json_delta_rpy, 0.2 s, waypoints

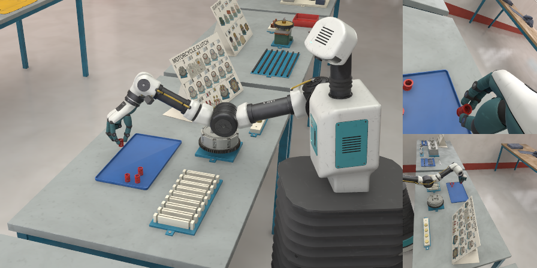R 714 -294 106, -1 5 -100, 93 37 1, 11, tips 15 32 124, 24 58 126, 7 58 125, -9 40 58, -21 40 53. Base. Camera 517 1468 1054, -5 -88 -47, -100 5 1

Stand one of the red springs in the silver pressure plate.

{"arm": {"position": {"x": -41.5, "y": -53.5, "z": 21.0}, "rotation": {"roll": 3.6, "pitch": 0.2, "yaw": 5.5}, "grip": 0.00, "thumb": {"thumb_x": 1.7, "thumb_y": 11.7, "thumb_z": -3.1}, "index": {"index_x": -1.1, "index_y": -6.2, "index_z": -2.0}, "middle": {"middle_x": -0.9, "middle_y": -4.1, "middle_z": -1.1}, "ring": {"ring_x": -0.1, "ring_y": 0.8, "ring_z": -1.6}, "little": {"little_x": -0.2, "little_y": 0.2, "little_z": -0.6}}, "base": {"forward": -0.1, "left": -0.2, "turn_left": 0.0}}
